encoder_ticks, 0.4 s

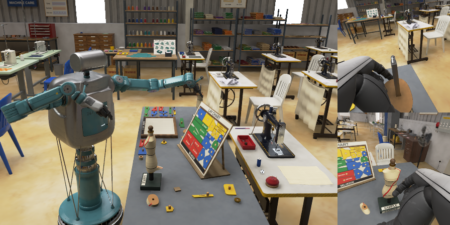R joints 104 70 -69 121 90 -63 67, 489 -198 335, 1 58 -82, 100 0 1, 41, tips 15 8 125, 15 85 126, 6 43 74. L joints 50 72 -15 62 16 -94 119, 402 815 216, 35 43 -83, 76 -65 -1, 57, tips 15 2 124, 15 -96 125, 7 -43 73. Torso joints 261. Base. Camera 1617 -1111 854, -59 74 -33, 78 62 1
3228,2842,1266,3420,3077,1333,2808,41,15,8,125,15,85,126,6,43,74,2616,2869,1878,2758,2235,981,3403,57,15,2,124,15,-96,125,7,-43,73,261,0,0,2048

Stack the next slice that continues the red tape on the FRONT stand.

3228,2843,1265,3419,3078,1334,2808,41,15,8,125,15,85,126,6,44,74,2646,2886,1883,2795,2235,934,3374,57,15,2,124,15,-96,125,7,-44,74,261,0,0,2048
